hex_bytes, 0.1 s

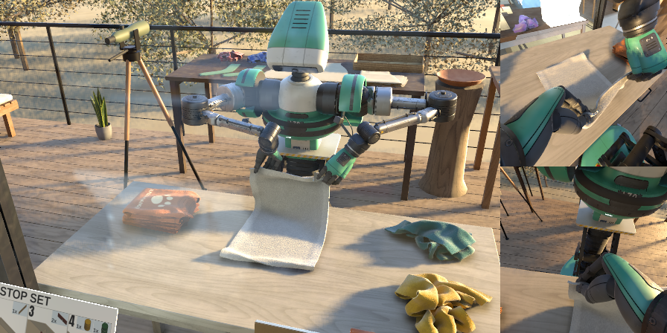R 1 778 1534, -43 90 10, 52 16 84, 0, tips 16 40 124, 22 50 126, 3 48 126, -13 47 122, -27 47 109. L 225 779 1468, -35 79 50, 60 -22 77, 0, tips 19 -46 123, 22 -56 127, 3 -45 124, -12 -47 122, -27 -47 109. Base. Camera 1733, -2 45 89, 100 4 0

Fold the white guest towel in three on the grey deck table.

800800800800800800FFF8008008008008008008008008008008008008008008007FA7F7804800800800FFF800800800800800800800800800800800800800800800800800800
